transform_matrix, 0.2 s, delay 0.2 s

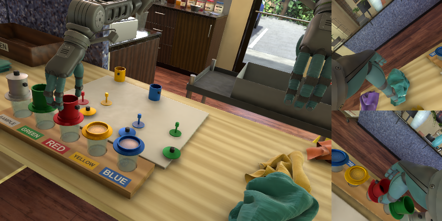R 673 -288 152, 0 -1 -100, 99 13 0, 66, tips 15 6 125, 24 87 126, 6 87 125, -10 40 65. L 596 207 323, 0 0 -100, -100 0 0, 96, tips 15 12 123, 21 -106 124, 4 -106 125, -13 -107 122. Camera 1085 153 471, -81 -32 -49, -44 88 15
right matrix: -0.134 0.991 0.001 0.673 0.991 0.134 -0.009 -0.288 -0.009 -0.001 -1.000 0.152; gripper: 0.066; thumb: 0.015 0.006 0.125; index: 0.024 0.087 0.126; middle: 0.006 0.087 0.125; ring: -0.010 0.040 0.065
left matrix: 0.000 -1.000 -0.001 0.596 -1.000 0.000 0.000 0.207 0.000 0.001 -1.000 0.323; gripper: 0.096; thumb: 0.015 0.012 0.123; index: 0.021 -0.106 0.124; middle: 0.004 -0.106 0.125; ring: -0.013 -0.107 0.122

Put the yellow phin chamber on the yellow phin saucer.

right matrix: -0.004 1.000 -0.007 0.617 1.000 0.004 -0.010 -0.308 -0.010 -0.007 -1.000 0.186; index: 0.023 0.087 0.126; ring: -0.010 0.040 0.066
left matrix: 0.001 -1.000 -0.002 0.596 -1.000 -0.001 0.000 0.206 0.000 0.002 -1.000 0.323
